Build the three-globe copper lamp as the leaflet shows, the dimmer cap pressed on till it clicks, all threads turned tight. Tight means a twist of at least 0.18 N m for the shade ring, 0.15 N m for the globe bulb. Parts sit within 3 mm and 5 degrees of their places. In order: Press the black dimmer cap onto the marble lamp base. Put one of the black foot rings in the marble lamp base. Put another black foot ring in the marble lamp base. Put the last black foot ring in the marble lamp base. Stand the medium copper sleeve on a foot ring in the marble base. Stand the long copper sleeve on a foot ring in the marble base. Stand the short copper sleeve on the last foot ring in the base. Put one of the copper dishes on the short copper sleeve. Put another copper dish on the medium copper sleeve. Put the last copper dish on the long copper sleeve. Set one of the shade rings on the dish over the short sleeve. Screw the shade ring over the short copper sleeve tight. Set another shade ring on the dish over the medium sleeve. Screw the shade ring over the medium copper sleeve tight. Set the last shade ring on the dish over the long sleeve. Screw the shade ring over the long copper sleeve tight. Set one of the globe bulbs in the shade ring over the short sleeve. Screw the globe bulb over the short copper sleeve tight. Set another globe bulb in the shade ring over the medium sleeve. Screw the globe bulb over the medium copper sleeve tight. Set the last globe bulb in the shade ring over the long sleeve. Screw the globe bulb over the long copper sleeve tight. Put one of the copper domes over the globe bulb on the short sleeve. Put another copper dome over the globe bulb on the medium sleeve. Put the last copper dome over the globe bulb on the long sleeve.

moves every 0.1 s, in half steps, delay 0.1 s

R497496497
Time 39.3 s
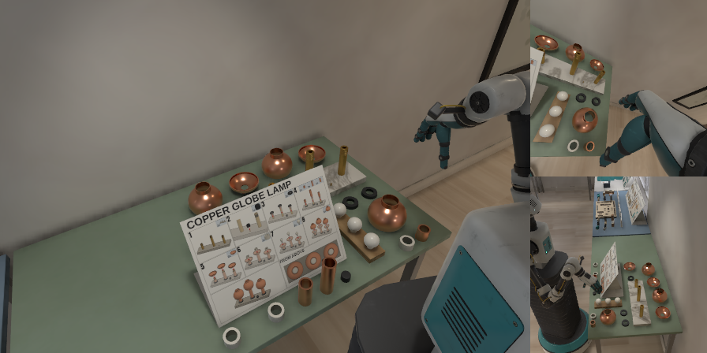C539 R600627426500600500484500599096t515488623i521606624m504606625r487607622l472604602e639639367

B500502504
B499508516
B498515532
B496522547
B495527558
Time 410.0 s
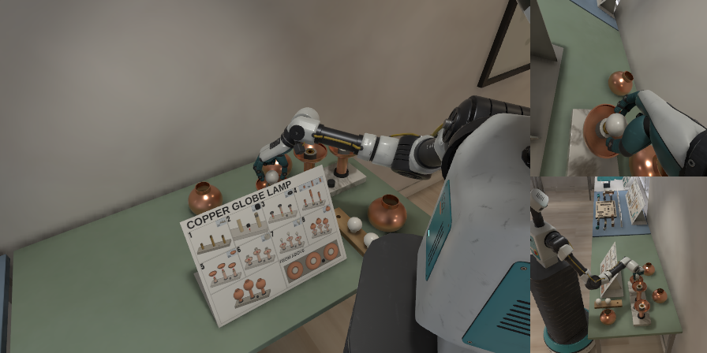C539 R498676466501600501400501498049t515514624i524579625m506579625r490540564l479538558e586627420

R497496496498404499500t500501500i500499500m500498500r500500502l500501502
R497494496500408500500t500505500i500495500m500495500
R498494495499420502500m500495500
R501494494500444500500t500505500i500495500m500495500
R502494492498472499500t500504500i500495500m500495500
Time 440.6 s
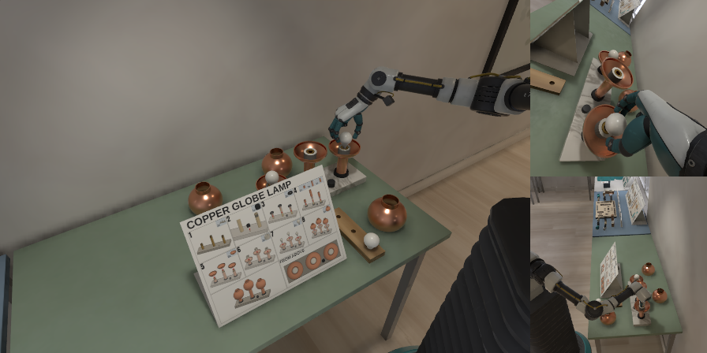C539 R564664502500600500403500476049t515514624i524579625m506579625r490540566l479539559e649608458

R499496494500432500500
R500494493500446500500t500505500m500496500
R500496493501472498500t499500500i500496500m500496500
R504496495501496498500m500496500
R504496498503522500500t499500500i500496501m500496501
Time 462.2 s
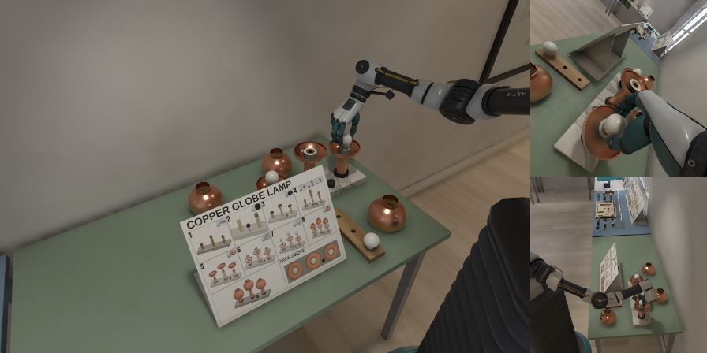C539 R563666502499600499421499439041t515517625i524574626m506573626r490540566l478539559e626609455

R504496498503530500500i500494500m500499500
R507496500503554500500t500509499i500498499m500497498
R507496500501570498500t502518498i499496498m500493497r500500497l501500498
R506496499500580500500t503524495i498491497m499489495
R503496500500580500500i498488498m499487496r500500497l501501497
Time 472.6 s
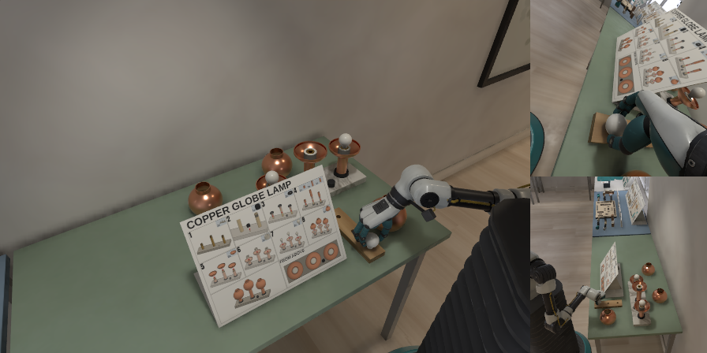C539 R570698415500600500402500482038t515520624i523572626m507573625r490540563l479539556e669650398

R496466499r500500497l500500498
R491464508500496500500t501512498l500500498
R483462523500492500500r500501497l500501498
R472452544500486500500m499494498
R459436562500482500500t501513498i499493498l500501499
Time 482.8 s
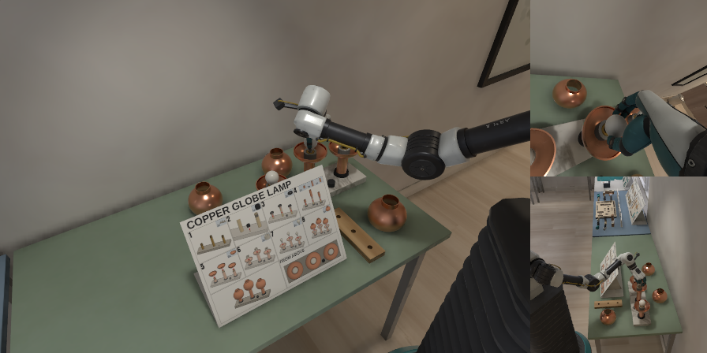C539 R531655484499600501532500595036t514518624i524569626m505570625r490541557l478541553e593625418

R502496494500570497500
R502496494500552500500t503515498i499492498m500494498
R502494494500526500500t501503500i500498500m500498500l500500501
R502496494500502500500t500498500i500501500m500501500
R502496494500476500500t500496500i500503500m500503500
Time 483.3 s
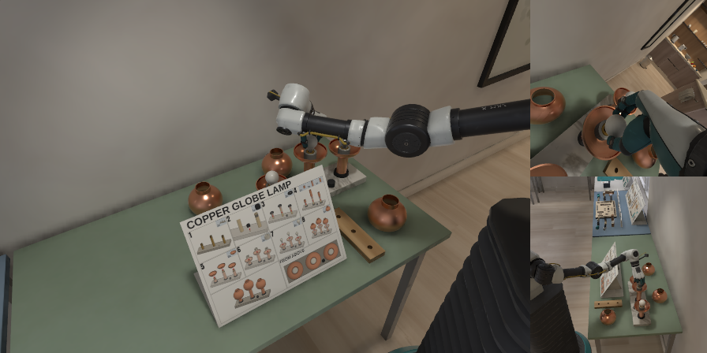C539 R531654484500600501569499572038t514517625i524570626m505571626r490542557l478542552e579607418

R501496496500454500500t500494499i499508499m500506499r500499501l500499501
R502496497498432499500t501496500i499509499m500507500r500499502l500500501
R501496498498420499500t501500500m501505500r500499506l501498503
R504498498500408500500i500501500m501502500l501499503
R503496500500394500500r500500503l501497504
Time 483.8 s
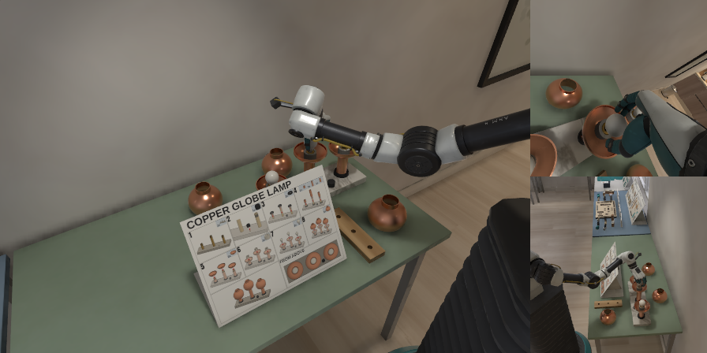C539 R531654484501600500527500596052t515513624i523581625m506579625r490541561l478540554e589621418

R503496500500380500500t500501500r500500502l501499503
R501496498500374500500r500500502l501499503
R501496496499372502500r500500502
R501496496499374502500r500500502
R500494497497380500500l500501501
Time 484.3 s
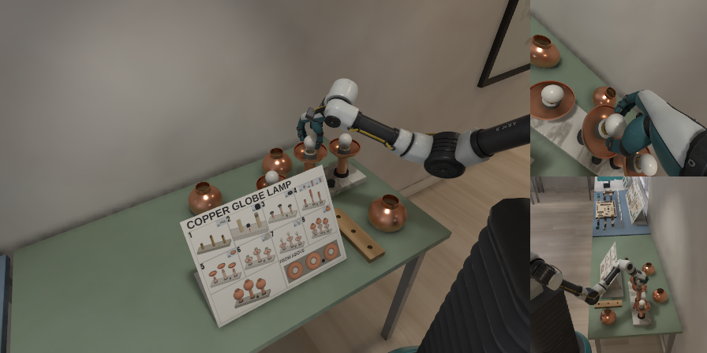C539 R531655484501600501432500574050t515514624i524579625m506579625r490541565l479539559e612633428

R500496497497386500500
R500494497497394500500
R501496498498400503500
R501494498496404502500
R501494498497408500500t500505500i500495500m500495500
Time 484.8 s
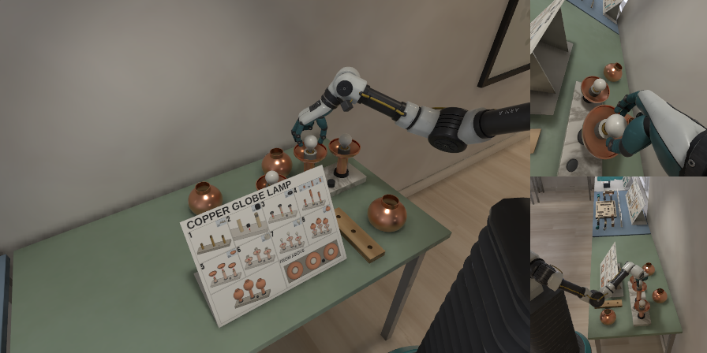C539 R531655484501600501401501490050t515514624i524579625m506579625r490541566l479539559e619623442

R501494496497422500500
R502494494499440502500t500505500i500495500m500495500
R502494494500466500500t500499500i500495500m500495500
Ri500495500m500495500
Ri500495500m500495500
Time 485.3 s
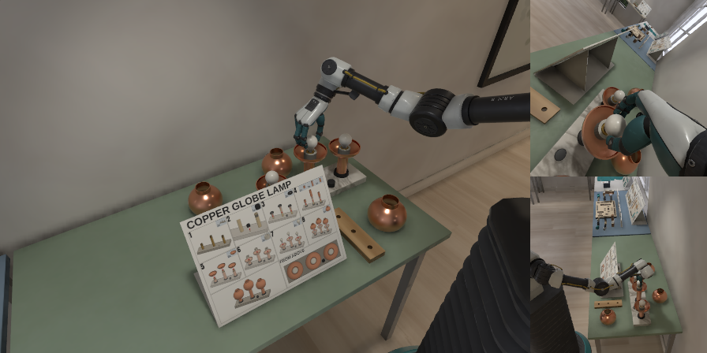C539 R530655484500600500418501442041t516516624i524572626m506572625r490541566l479539559e604611444

Rt499501500i500499500m500501500
Rt500510499i500497499m500497499r500500499l500500499
Rt501519497i499493498m500493498r500500497l500500497
R504496498t501524495i499489497m500490496
Rt501522495r500500497l501500497
R502494497500504500500t501522495i499488497m499489496r500500497l501501498
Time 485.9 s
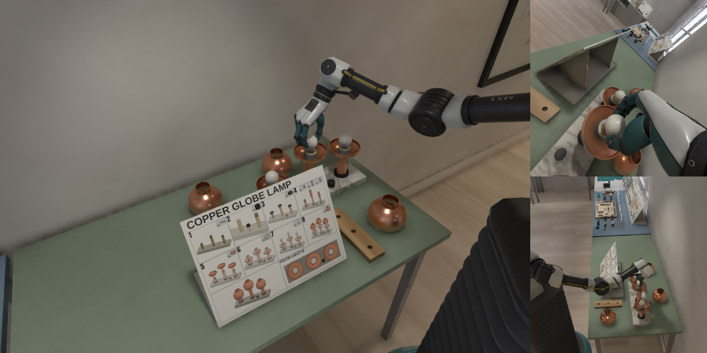C539 R530655484501600500418501442037t516518624i524570625m506570625r490540563l479539557e604610443

R502494497500520500500l501501498
R504494498502540501500r500500497l500500498
R504494498502564501500
R504496498502582501500m500489497r500501497l500500498
R501496498500594500500
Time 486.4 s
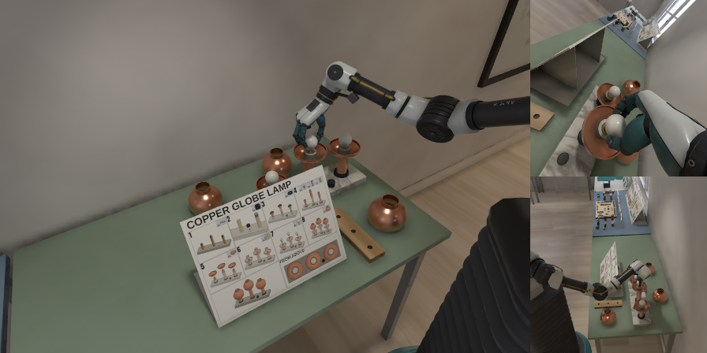C539 R531655484501600501407501464036t515519624i525570625m506570625r490540559l479540554e612617444

R502496497500598500500
R502496497502602501500i498488497r499501498l500501499
R502496497502610501500
R502496497500618500500
R504496498501624498500
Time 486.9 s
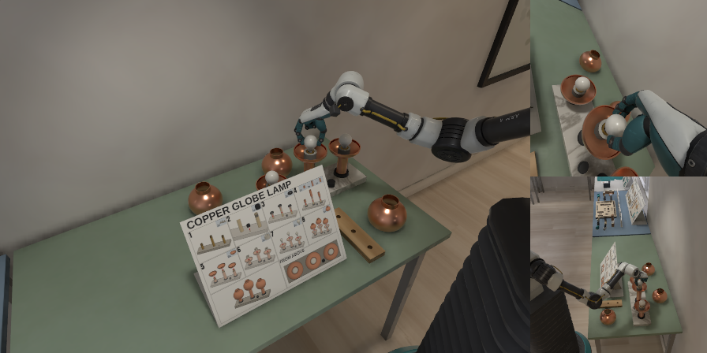C539 R531655484500600500411500545036t515519624i525570625m506571625r490542556l478541552e620630436

R504496498501628498500
R502496497501628498500
R502496497501628498500
R504496495501618498500
R504494495502602497500
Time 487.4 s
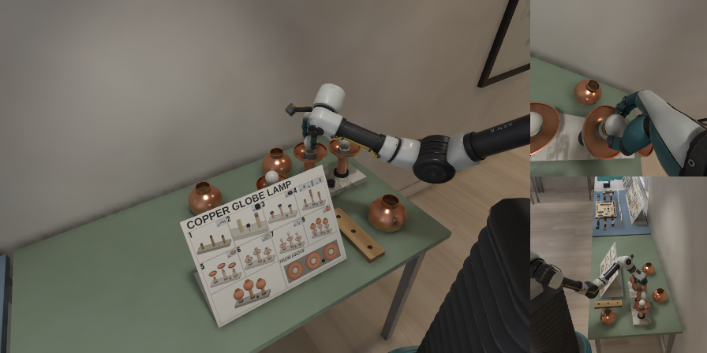C539 R531655484499600500496500600036t515519624i524570625m506570625r490542556l478541552e599629420

R504494495500590497500t503522495i498488497r500501499l500501499
R502494494500578497500
R501494496500564500500t503520496i498489498m500490497r500501500
R502494494500538500500t501509499i499495499m500495499
R502494494500514500500t500499500i500501500m500501500r500499500l500499501
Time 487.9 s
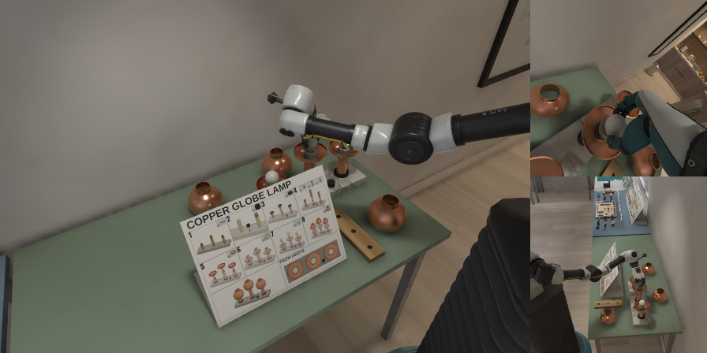C539 R531655484501600500564499577036t515519624i524570625m506570625r490543556l478542551e581610418

R501494496500488500500t500497500i500502500m500502500
R501496496500466500500t500496500i500504500m500504500
R502496497500442500500t500495500i500507500m500507500r500500503l501500501
R502496497500424500500t500498500m500507499r500499504l500500503
R504496498500414500500t500501500m500503500r500499507l501499503
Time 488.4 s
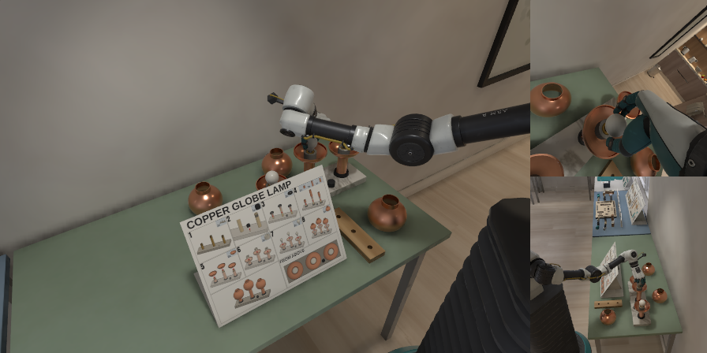C539 R531655484500600500554500584047t515514624i524576626m506576626r490542557l478541552e584615417

R503498500500402500500i499501500l501498505
R501498498500386500500m500499500r500500504l501499504
R501496498500376500500r500500502l501499504
R500496497500372500500r500500502l500500502
R501496496499374502500
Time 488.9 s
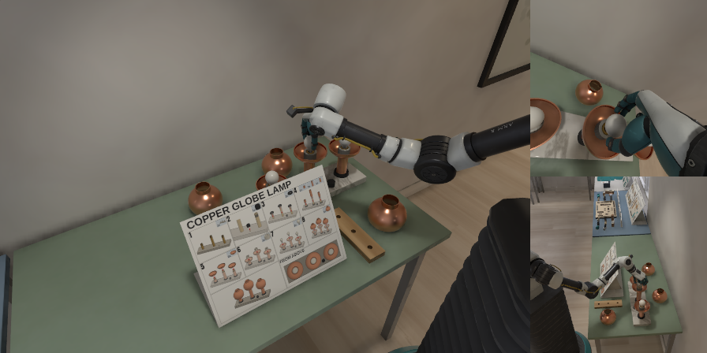C539 R531655484501600501469500595049t515515624i523579626m506579625r490541564l479539558e605632423

R501496496497376500500r500500501l500500501
R501494496497382500500
R500494497497390500500
R501496498497398500500
R501496498496402502500
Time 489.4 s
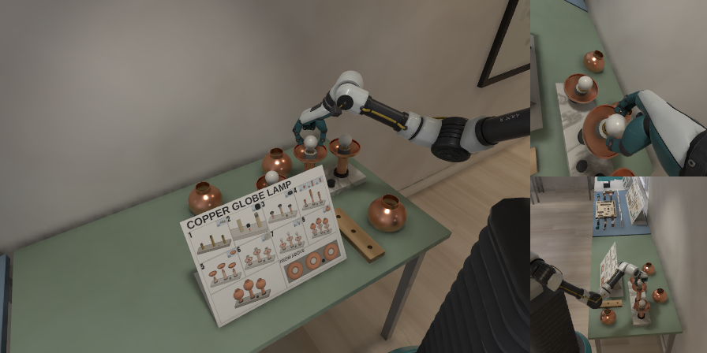C539 R531655484502600501403501523049t515515624i523579626m506579625r490541566l479539560e620627439

R501496498496406502500
R501494498499414502500t500505500i500495500m500495500
R501494496499430502500
R502494494500452500500t500505500i500495500m500495500
R502494494500478500500t500499500i500494500m500495500
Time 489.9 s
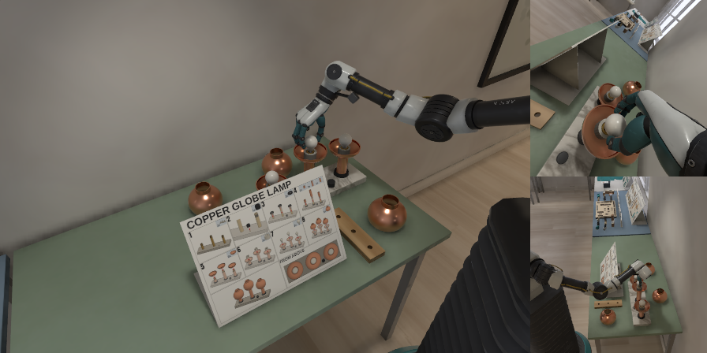C539 R531655484501600501413501451043t515518624i523576626m506575625r490541566l479539560e607613444

R504494495500504500500i500494500m500495500
R502496497500528500500i500494500m500495500
R503496500501554498500t500507499i500498499m500499499
R503496500500576500500t501516497i499495498m500496498r500500498l500500498
R504496498502590501500t502524495i499492498m500492497r500500497l501500497
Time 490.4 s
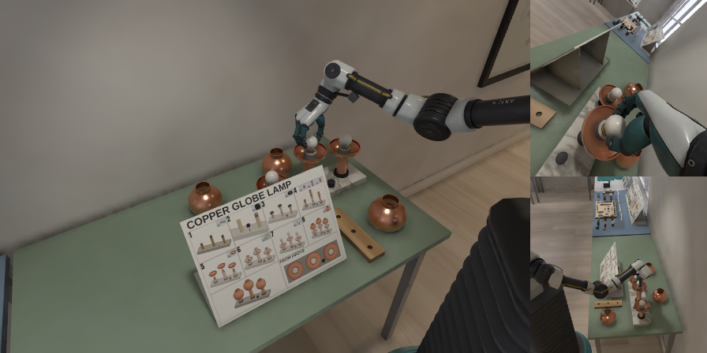C539 R530655484501600500410501457040t515516625i524570626m506571626r490541566l479539560e609615444

R504496498502596501500t503523495i499490498m500490497
R502496497502600501500i499488497m500489496r500500497l501501497
R500496497500606500500i498487497r500500497
R500496497500614500500l500500498
R501494498502620501500r500500497l500500498
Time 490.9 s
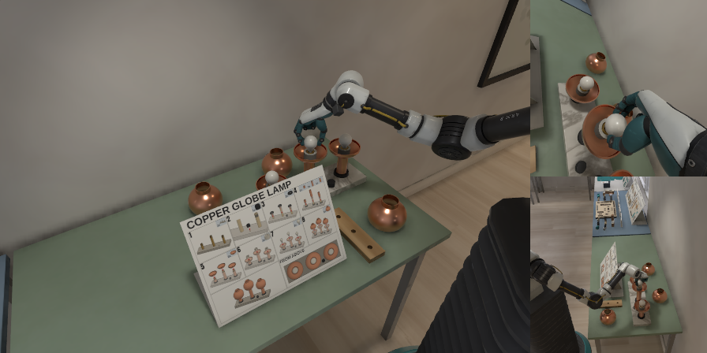C539 R531655484501600500407501537037t515519624i524571625m506571625r490541561l479540555e620629438

R502494497503624500500
R502496497501628498500m499489497r500501497l500501498
R502496497501628498500
R502494497501626498500
R501494496501612498500t502522495m500490497r500501499l500501499
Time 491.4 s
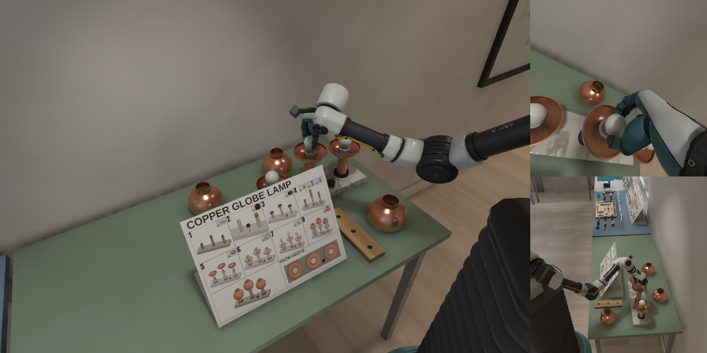C539 R531655484500600500485500599036t515519624i524571625m506570625r490541558l479541552e602631421

R501494496501596498500
R502494497501584498500
R502494497501572498500t504522495r499501499l500500499
R501494496498554499500t503515498i499492499m500493498r500501499
Rt501503500i500498500m500498500r501500500l500500501
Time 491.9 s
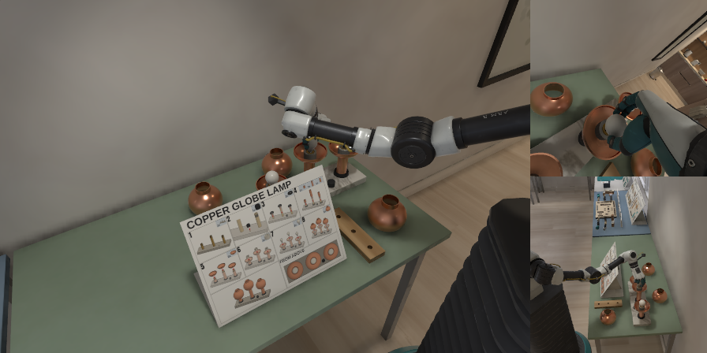C539 R531655484500600501560499580036t514519624i524570625m506571625r490542557l478542551e583612418

R502494497498502499500t500498500i500501500m500501500r500499501l500500501
R502494497500476500500t501497500i500503500m500503500
R502496494500454500500t501495500i500508500m500507500
R504498495498434499500m501507500r500500502l500500501
R504498495498420499500t501499500m501504500r500499506l501498503
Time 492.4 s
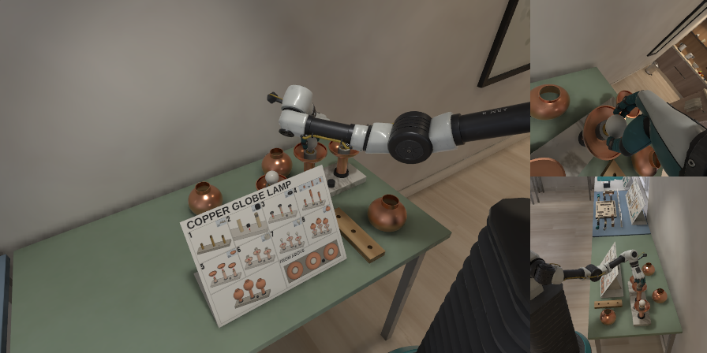C539 R531655484500600501558499581045t514515624i524575626m505575626r490542557l478542552e583613417

R502496497498408499500i500501499l501499503
R502496497500394500500m500500499r500499503l501497504
R501496498499380502500t500501500r500500502l501498503
R501496498499374502500r500500502l501499503
R500494497500372500500r500500502
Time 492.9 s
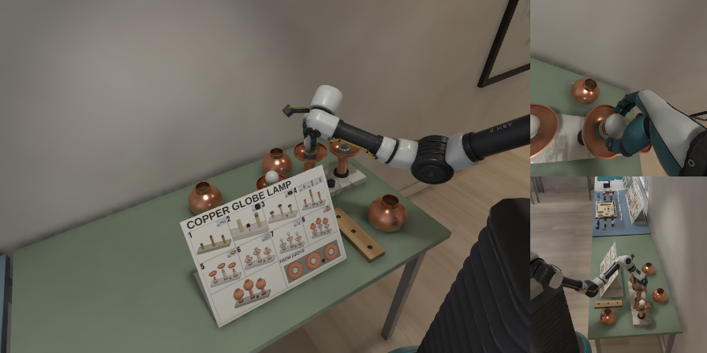C539 R531655484501600500479500598050t515514624i524579625m506579625r490540563l479538557e603631421

R500496497500374500500r500500502
R499496494497380500500l500500501
R501494496496388502500
R501494496496394502500l500501501
R501494498497400500500
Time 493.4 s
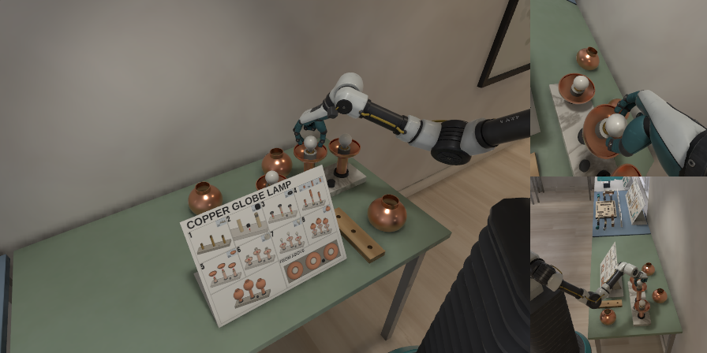C539 R531655484502600501405501532049t515514624i524579625m506579625r490540566l479538559e620628438

R501494498497404500500
R500494497497408500500t500505500i500495500m500496500
R500494497499422502500
R501494496499440502500t500505500i500495500m500496500
R502494494499466502500t500499500i500496500m500496500
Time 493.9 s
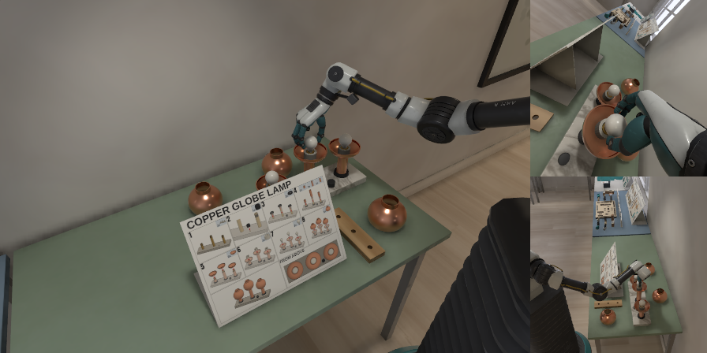C539 R531655484501600501411501455043t515517624i524575625m506576625r490540566l479539560e609615444

R502494494i500496501m500496501
Ri500496501m500496501
Ri500495500m500495500
Ri500499500m500494500
Rt500507499i499496499m500497499
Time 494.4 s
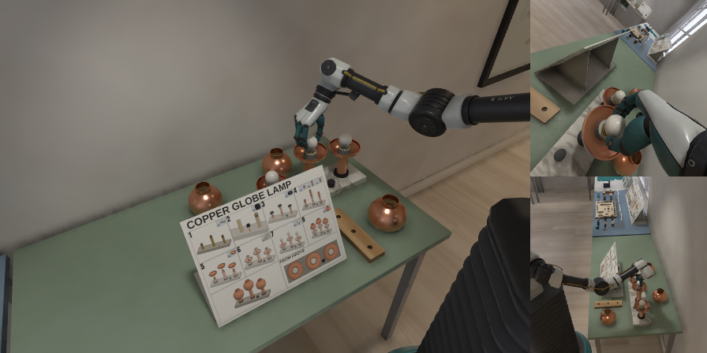C539 R530655484500600500419500442040t515515625i524570626m506571626r490540566l479539560e604610443

Rt501516498i499492498m500495498r500500498l500500498
R504496498501510498500t501523495i499489497m500491496r500500497
R504496498501528498500t501523495i499488497m500490496r500500497l501500497
R503496500503552500500t502523495i498487497m500489496r500500497
R504496498502576501500r500500497l501501498
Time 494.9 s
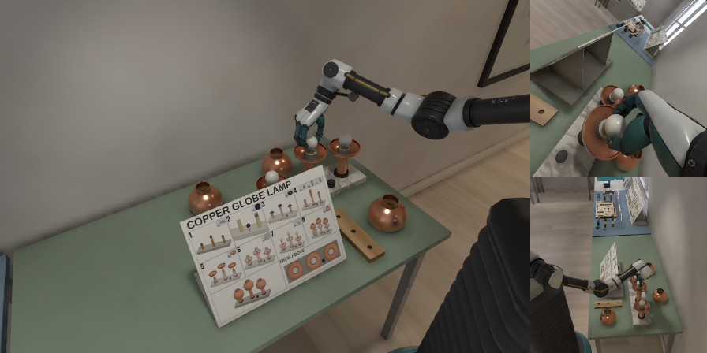C539 R530655484501600500412501452036t515518624i525569626m507570625r490540563l479539557e606613443

R504496498502590501500r500500497l500500498
R504496498500598500500r500500497l500500498
R502496497500602500500
R502496497502604501500m499488496r500501497l500501498
R502496497503612500500
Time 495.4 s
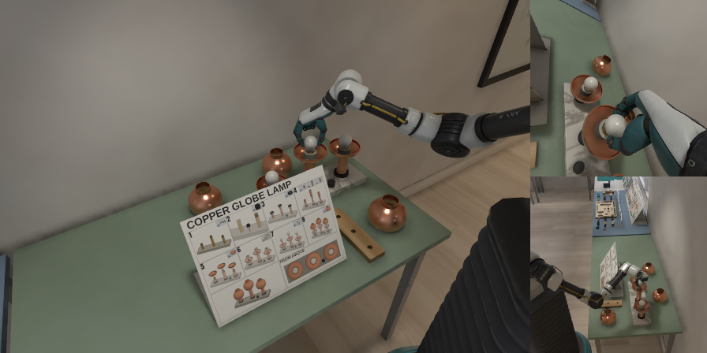C539 R530655484501600500404501528036t515518624i524569626m507570625r490540559l479540554e620626440

R504496498501620498500
R504496498501628498500r499501499l500501498
R504496498501630498500
R504496495501630498500
R504496495501624498500r500501499
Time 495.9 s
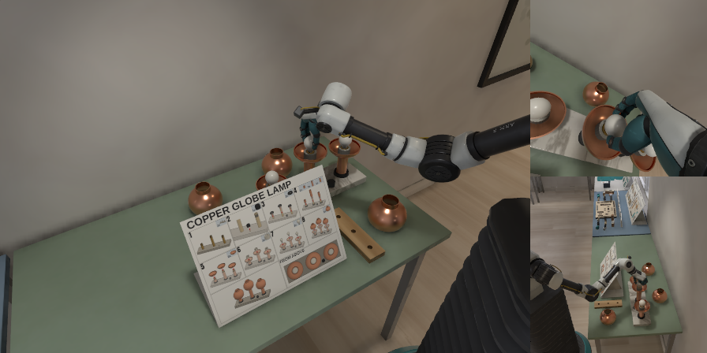C539 R531656484499600499474500597036t515518624i524569626m506570625r490542557l478541551e607632424

R502496494502610497500
R502496494502596497500
R502494494501584498500
R502494494500572500500
R502494494498552499500t502515498i499492498m500493498
